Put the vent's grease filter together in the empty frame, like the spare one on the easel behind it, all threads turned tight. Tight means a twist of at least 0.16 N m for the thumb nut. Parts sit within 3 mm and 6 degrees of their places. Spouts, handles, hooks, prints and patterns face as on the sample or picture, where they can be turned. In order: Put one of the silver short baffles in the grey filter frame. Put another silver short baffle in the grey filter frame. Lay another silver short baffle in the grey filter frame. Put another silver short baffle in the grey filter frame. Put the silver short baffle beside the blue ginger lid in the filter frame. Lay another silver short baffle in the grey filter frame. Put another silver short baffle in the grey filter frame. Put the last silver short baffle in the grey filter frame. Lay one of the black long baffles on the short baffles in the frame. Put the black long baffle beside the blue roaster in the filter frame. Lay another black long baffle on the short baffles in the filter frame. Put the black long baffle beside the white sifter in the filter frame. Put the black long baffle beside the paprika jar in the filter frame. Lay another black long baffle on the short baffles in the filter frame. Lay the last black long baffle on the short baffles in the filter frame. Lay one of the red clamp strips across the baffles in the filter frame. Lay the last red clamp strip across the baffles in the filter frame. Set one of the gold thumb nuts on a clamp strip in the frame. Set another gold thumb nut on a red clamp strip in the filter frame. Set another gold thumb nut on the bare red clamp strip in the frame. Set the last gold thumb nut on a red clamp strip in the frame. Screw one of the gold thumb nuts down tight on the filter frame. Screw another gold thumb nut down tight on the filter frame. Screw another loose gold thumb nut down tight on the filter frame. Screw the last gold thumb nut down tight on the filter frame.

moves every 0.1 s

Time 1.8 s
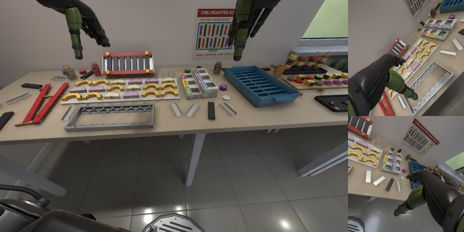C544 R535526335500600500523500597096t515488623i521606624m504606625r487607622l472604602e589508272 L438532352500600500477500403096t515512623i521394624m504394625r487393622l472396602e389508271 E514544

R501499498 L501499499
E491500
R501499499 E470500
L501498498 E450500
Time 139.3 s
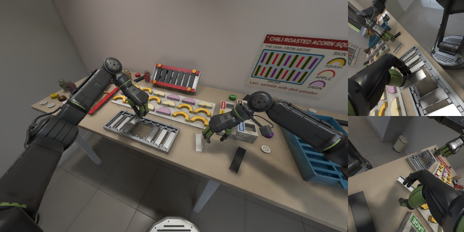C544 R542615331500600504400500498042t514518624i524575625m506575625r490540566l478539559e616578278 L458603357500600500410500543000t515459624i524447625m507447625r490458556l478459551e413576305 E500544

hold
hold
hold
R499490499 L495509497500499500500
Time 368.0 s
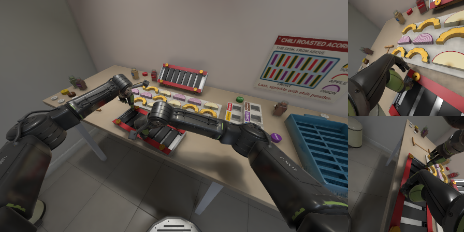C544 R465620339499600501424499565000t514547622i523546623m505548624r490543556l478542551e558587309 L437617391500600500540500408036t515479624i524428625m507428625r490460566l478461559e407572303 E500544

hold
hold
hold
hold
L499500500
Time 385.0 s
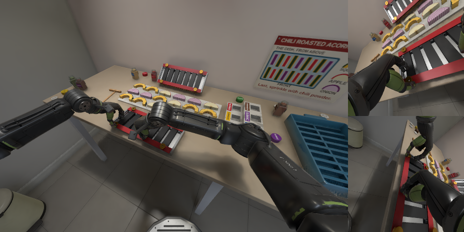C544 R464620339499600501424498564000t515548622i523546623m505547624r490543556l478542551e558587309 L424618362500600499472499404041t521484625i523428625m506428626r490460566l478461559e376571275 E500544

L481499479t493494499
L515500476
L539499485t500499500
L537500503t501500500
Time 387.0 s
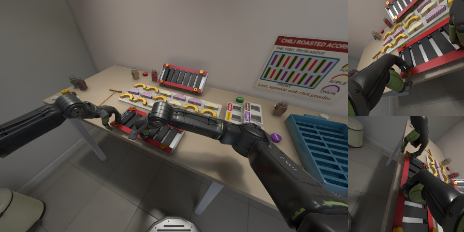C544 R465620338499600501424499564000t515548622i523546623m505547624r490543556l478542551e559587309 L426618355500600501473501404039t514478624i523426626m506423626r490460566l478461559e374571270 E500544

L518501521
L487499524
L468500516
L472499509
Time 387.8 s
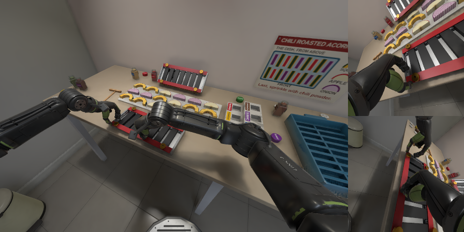C544 R465620339499600501424499564000t515548622i523546623m505547624r490543556l478542551e558587309 L421618363500600500472500404035t514478624i523428625m506428626r490460566l478461559e376571274 E500544

hold
L495500485
L493500473
L514499474
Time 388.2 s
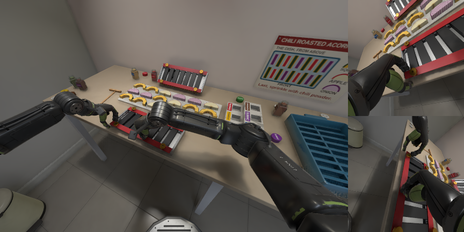C544 R465620338499600501424499564000t515548622i523546623m505547624r490543556l478542551e558587309 L419618357500600500472500404035t515478624i523428625m506428626r490460566l478461559e373570269 E500544

L538499484
Ri496490495 L538501503
L520501520
L494500522
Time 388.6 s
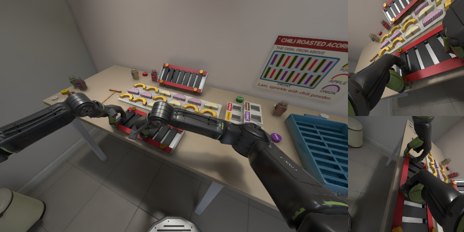C544 R465620339499600501424499565000t515549622i525545623m505547624r490543556l478542551e558587309 L430618359500600500472500404036t515478624i523428625m506427626r490460566l478461559e377573275 E500544

Ri495491496 L480500512
L482498497
Rt504525486i495492496m499488492 L490497489t493499500i500501500m500501500
Rt504523487i495493496m499488493 L496498491t494490498i500504499m500505498r500500499l500500499
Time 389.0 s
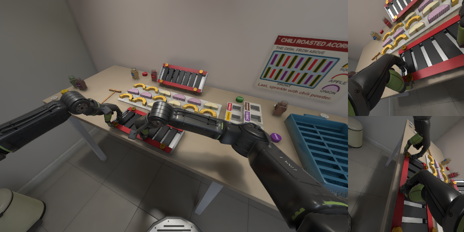C544 R465620339499600501424499565000t515549622i524544623m506547624r490543556l478542551e558587309 L424618359500600500472500404036t517480625i523428625m506428626r490460566l478461559e375572272 E500544

Lt500479495i499510498m500511497r500500497l501500497
Rt504525486i496490495m499487492 Lt502468489i499516496m499516494
Rt505526485i497489494 Lt500500501i500500501m500500501r500500501l500500501
Lt501496499i500502500m500498501r500499499l500500499
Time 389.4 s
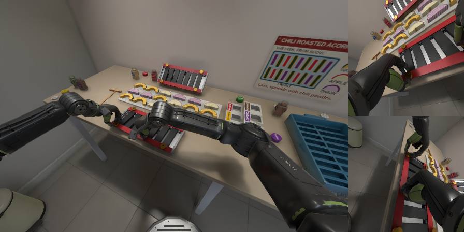C544 R465620339499600501424499565000t515550621i524544623m505548623r490543556l478542551e558587309 L424618358500600500472500404018t515469623i523434625m506438623r490460564l479461557e375572272 E500544

Ri496492495 Lt501490498i499504499m500499501r500500497l500500498
Ri496492496 L502500500t502478492i499509497m500508497r500500497
Ri496490495 L502501500t504472488i498513495m500511495r500500497l501499498
Rt505524486 Lr500500497l501499498e500497501
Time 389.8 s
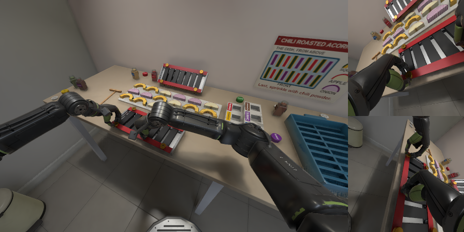C544 R465620339499600501424499565000t515550621i523545623m505548623r490543556l478542551e558587309 L424618358500600500472500404016t515468623i523435624m506438623r490460561l479460555e375572272 E500544

Lt504471488i498517495m499512495l501499498
Ri496493496 L503502501r500499497l500500498
Ll500500498
Lt505470487m500510496l500499498
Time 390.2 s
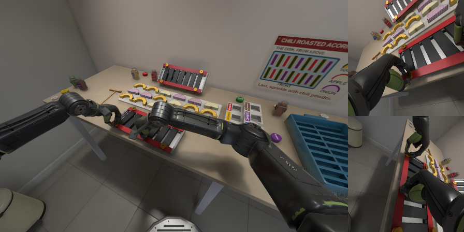C544 R465620339499600501424499565000t515551621i524544622m505547623r490543556l478542551e558587309 L424618358500600500472500404015t515468623i523436625m505440623r490459558l479460552e375571272 E500544

Lr499499499
hold
L502503500
L501499500m500509496r500499499l500499500
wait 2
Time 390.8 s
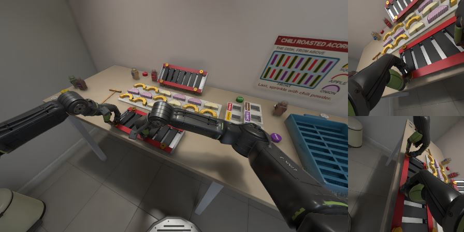C544 R465620339499600501424499565000t516551621i524544622m505547623r490543556l478542551e558587309 L424617358500600500472500404009t515463622i523437625m505441623r490458556l478458551e375571272 E500544

Lt503474489i498517495m500512495r500499499
Lt503474488i498517494
L502504500t502480492i499513496m500508496r500500501l500501501
L503506499t501496498i500503498m500498499r500501504l501502505
Lt500510502i500494500m501490501r500501506l501502507
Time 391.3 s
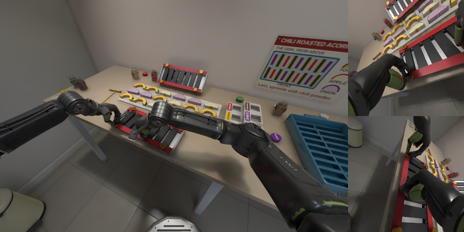C544 R465620339499600501424499565000t516551621i524544622m505547623r490543556l478542551e558587309 L424617358500600500472500404009t515463622i524437625m506441623r490458559l479460554e375571272 E500544

Lt500514502i500493500m501488502r500502508l500501503
Lt500516503i500493501l500500502
Lt501517503i500497501m500497501l500500502
Lt501517503
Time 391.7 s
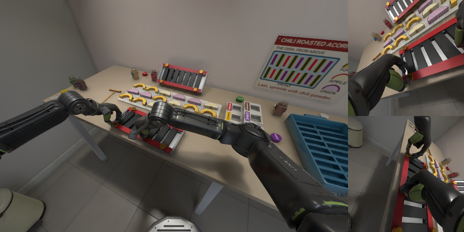C544 R465620339499600501424499565000t516551621i524544622m505547623r490543556l478542551e558587309 L424617359500600501472501404023t514468622i524430626m507430625r490460566l478460558e375571272 E500544

Lt502518503
Lt502519503l500501501
L500505497t501510502
Lt500496500l501501501
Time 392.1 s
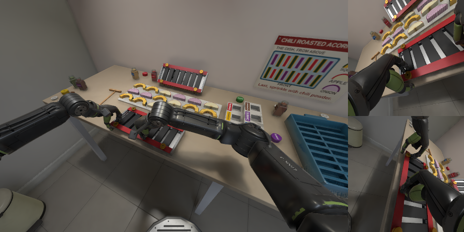C544 R465620339499600501424499565000t516551621i524544622m505547623r490543556l478542551e558587309 L424619358500600500472500404040t516486626i524430626m506430626r490460566l478461559e375571271 E500544

Lt499491499l501500500
Lt499490499i500505500m500504500
Lt500492500i500506500m500506500
Lt500494500i500507500m500506500
